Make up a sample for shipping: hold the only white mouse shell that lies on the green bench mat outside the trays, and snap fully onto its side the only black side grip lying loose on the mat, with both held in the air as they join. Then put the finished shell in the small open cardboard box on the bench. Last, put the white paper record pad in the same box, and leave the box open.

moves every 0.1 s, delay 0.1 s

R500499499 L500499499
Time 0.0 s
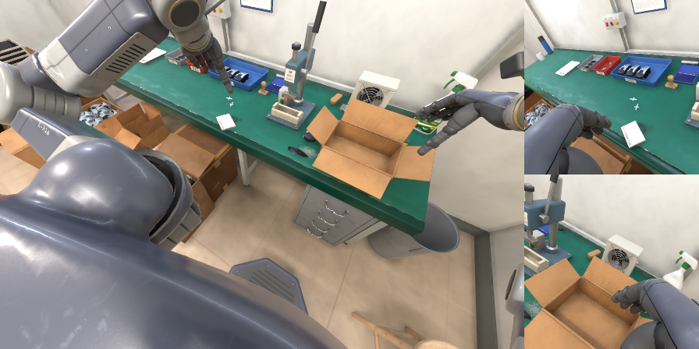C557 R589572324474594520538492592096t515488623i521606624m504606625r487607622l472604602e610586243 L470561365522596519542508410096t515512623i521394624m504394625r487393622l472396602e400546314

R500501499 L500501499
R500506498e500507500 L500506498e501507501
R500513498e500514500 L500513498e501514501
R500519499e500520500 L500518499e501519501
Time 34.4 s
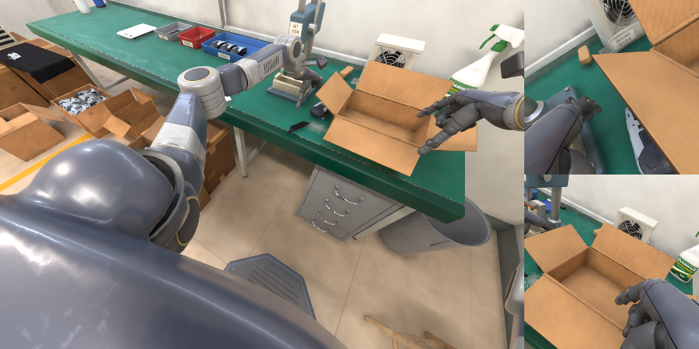C557 R588572324474594519538492592072t515488623i515605624m507543575r490540566l478539560e610586243 L544609411516598487436500423096t515534608i521372609m504372610r487371606l470377585e462561344

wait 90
L504501500500503500500t500502498i500498498m500498498r500498498l499498498
L509504500500506500500
L515509500500509501500l500499498
L518513500500511501500
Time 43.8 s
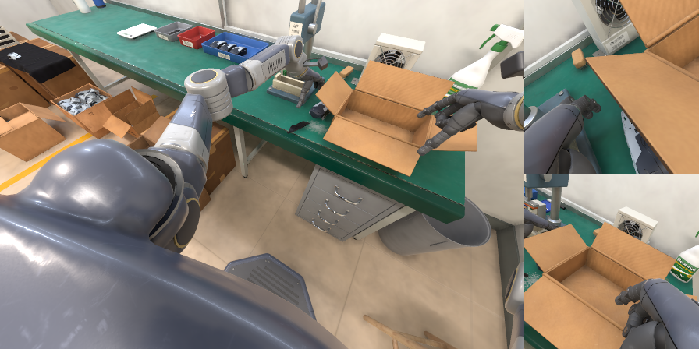C557 R588572324474594519538492592072t515488623i515605624m507543575r490540566l478539560e610586243 L548611412514598486430500429096t515536606i521371607m504370608r487369604l469376584e469563343

L518516498500508501500
L515517495
L512515494501501500500
L509512494
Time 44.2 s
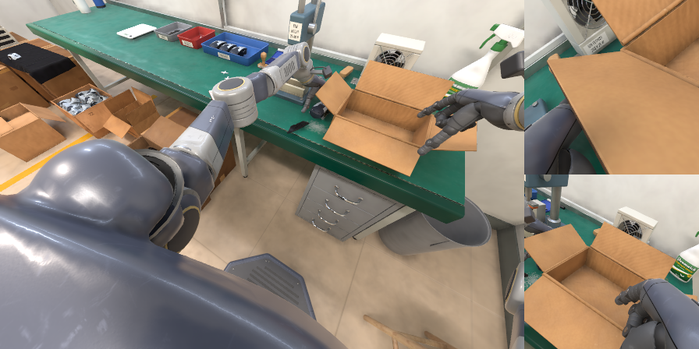C557 R588572324474594519538492592072t515488623i515605624m507543575r490540566l478539560e610586243 L555618411512598485425499434096t515536606i521370607m504370608r487369604l470377586e482566340

L506508494
L502505496
hold
hold
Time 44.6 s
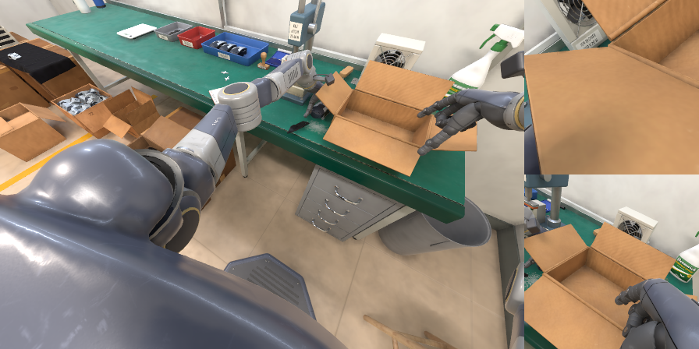C557 R588572324474594519538492592072t515488623i515605624m507543575r490540566l478539560e610586243 L557621409512598485425500434096t515536606i521370607m504370608r487369604l470377586e483567339

L499499498
hold
hold
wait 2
L499498497
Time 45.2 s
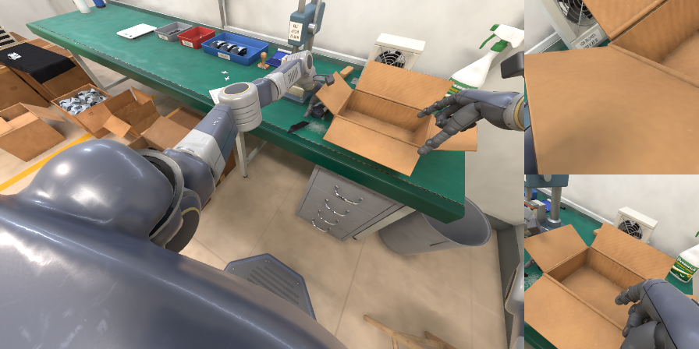C557 R588572324474594519538492592072t515488623i515605624m507543575r490540566l478539560e610586243 L557621410512598485425500434096t515536606i521370607m504370608r487369604l470377586e483567339

hold
hold
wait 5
L498500498
L498502498
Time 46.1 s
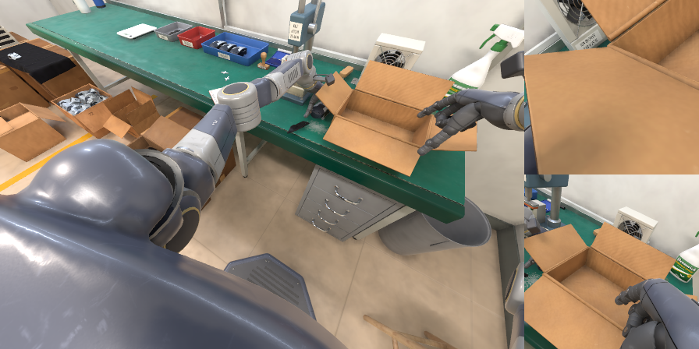C557 R588572324474594519538492592072t515488623i515605624m507543575r490540566l478539560e610586243 L557621409512598485425500434096t515536606i521370607m504370608r487369604l470377586e483567339

L499504498
L499505498
L499504497
hold
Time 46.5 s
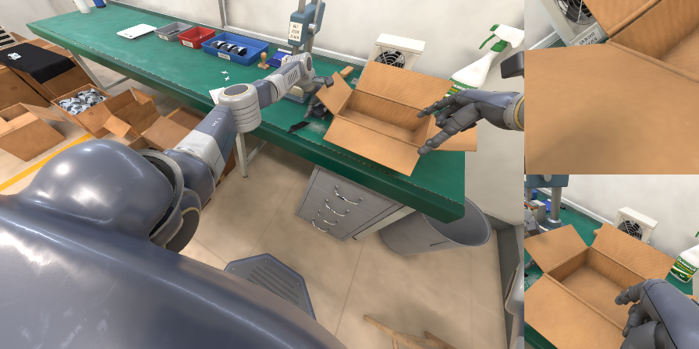C557 R588572324474594520538492592072t515488623i515605624m507543575r490540566l478539560e610586243 L557623410513598486425500434096t515536606i521370607m504369607r487369604l470377586e483568340

L499503498
Lm501501502
L499499498500500500500
L499499497499500500500
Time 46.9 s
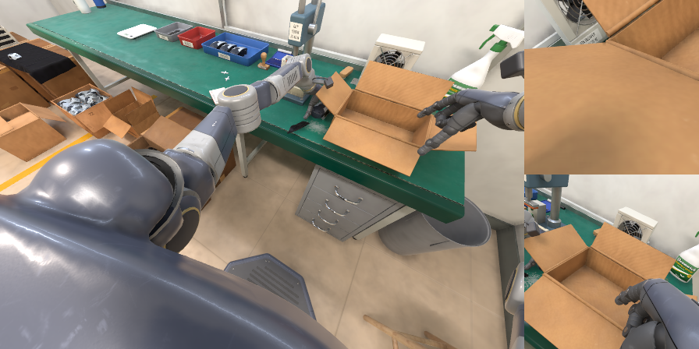C557 R588572324474594519538492592072t515488623i515605624m507543575r490540566l478539560e610586243 L558623410514598487425502434096t515536606i521370607m504369608r487369604l470377586e482569340

L498500497
hold
Lm500501501
hold
hold
hold
Lm499502502
hold
hold
hold
Lm500502501
hold
Lm500503501
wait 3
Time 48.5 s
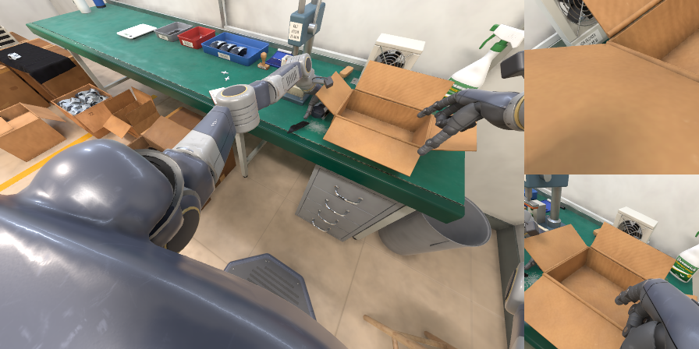C557 R588572324474594519538492592072t515488623i515605624m507543575r490540566l478539560e610586243 L558623410514598486425501434096t515536606i521370607m504369608r487369604l470376585e482569340

L498499497499500501500t500496505i500505504m500507505r500506505l502505506
L498498497t500490509m500511509r500510509
L498497497i500505504m500506504r500504504
L498498497t500498503i500504504m500507505r500505504l501503503
L498499497t500501499i500502501m500503501r500504503
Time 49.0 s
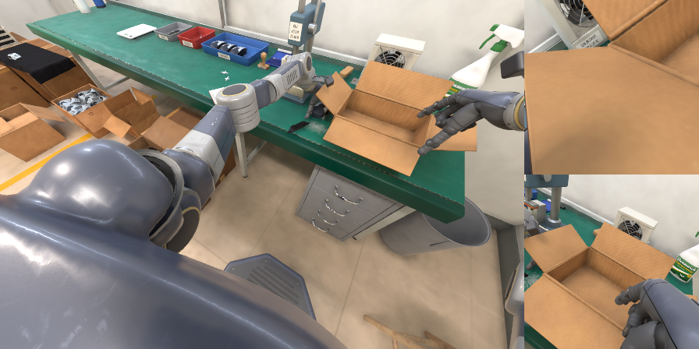C557 R588572324474594519538492592072t515488623i515605624m507543575r490540566l478539560e610586243 L557621410514598486425501434096t515529613i521375611m504373612r487375610l471381591e482568340

L498498497t501489505i500508504m500507503
Lt501473511i500514506m500510503
L498499498t502466512i500518507m500513504r500505503l500502502
Li499519508r500505503
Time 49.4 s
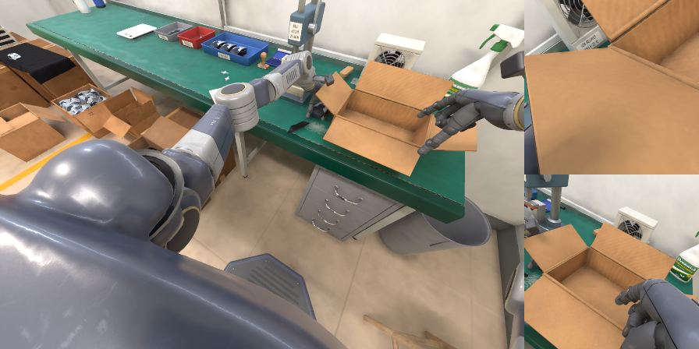C557 R588572324474594519538492592072t515488623i515605624m507543575r490540566l478539560e610586243 L557621409513598486425501434096t515521617i521378613m504379614r487378613l472383592e482568340

Lt501475507i498522508m500509503l500503502
Lt501479506i498523509m500506503r500503502l500503502
Lt501483505i498520508r500503502l500502502
Lt500489503i499515506m499503502r500503502l500502502
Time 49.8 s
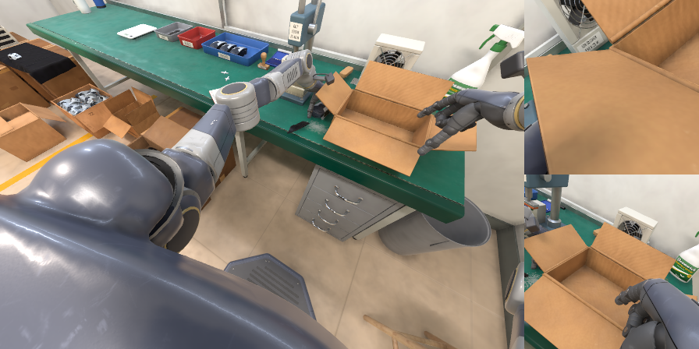C557 R588572324474594520538492592072t515488623i515605624m507543575r490540566l478539560e610586243 L557620410513598485425500434096t515513621i521381615m505387617r487383616l472387595e482567340

Lt500496501i499510505m499501502
Lt499501499i500505503m500499501
Lt499505498i500503502m500497501
Lt499503499i500504503m500499502r500505503l500503503
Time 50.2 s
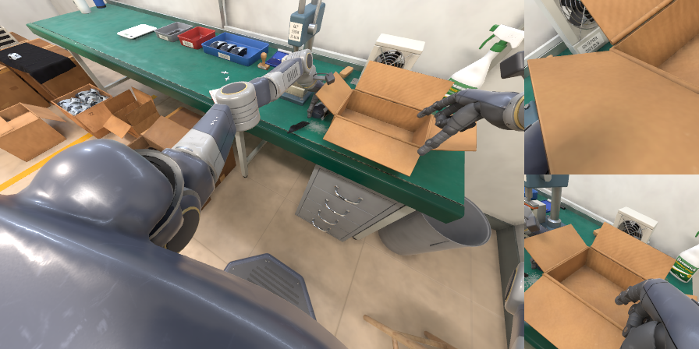C557 R588572324474594520538492592072t515488623i515605624m507543575r490540566l478539560e610586243 L558620410514598486425501434096t515516619i521384617m505388618r487384617l472388597e482567340

Lt500502499i500503502m499498502
Lt500501499i500502501l500504503
Lt501501500i500502501
Lt500501500
